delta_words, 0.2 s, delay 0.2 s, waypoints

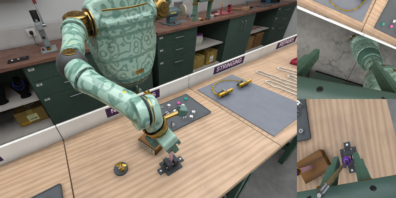R 46 442 342, 36 91 22, 51 0 -86, 29. L 277 170 964, 0 100 0, -78 0 -63, 110. Base. Camera 564, -4 59 81, 100 7 0

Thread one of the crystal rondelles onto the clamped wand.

R left 1 up 8 near 1 tipaway 0 L right 0 B500500500
